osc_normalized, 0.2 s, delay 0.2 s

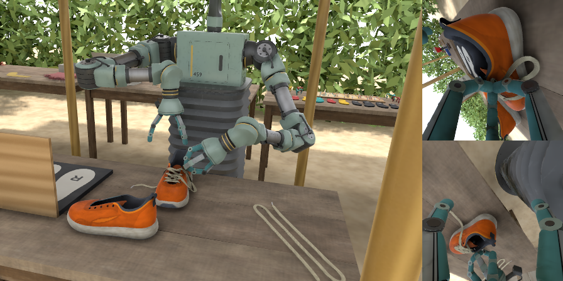R 308 -82 129, 6 7 -100, -40 92 5, 142, tips 0 -82 146, 71 41 147, -71 41 147. L 457 17 80, 14 -80 -59, -29 53 -79, 0, tips 0 7 133, 6 -3 134, -7 -5 133. Base. Camera 1478 313 535, -93 -19 -32, -22 97 5

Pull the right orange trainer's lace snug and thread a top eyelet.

[0.000, 0.000, 0.000, 0.000, 0.000, 0.000, -1.00, 0.000, 0.000, 0.000, 0.000, 0.000, 0.000, 0.000, 0.000, 0.000, 0.019, 0.017, 0.041, 0.180, 0.021, -0.097, 1.00, 0.000, 0.000, 0.000, 0.000, 0.000, 0.000, 0.000, 0.000, 0.000, 0.000, 0.000, 0.000]
